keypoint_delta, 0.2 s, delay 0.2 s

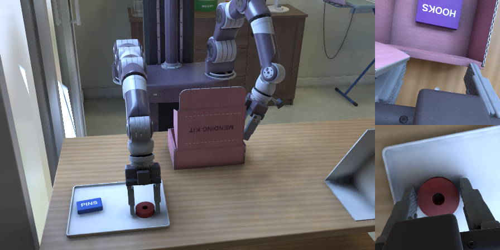R -111 734 913, 6 94 -34, -99 0 -16, 59. L 195 671 1262, -40 91 -7, -16 0 99, 80. Base. Camera 1514, 0 46 89, 100 -1 0

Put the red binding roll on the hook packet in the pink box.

R500501499495500499506500501 L498507500500501505503502497 B500500500
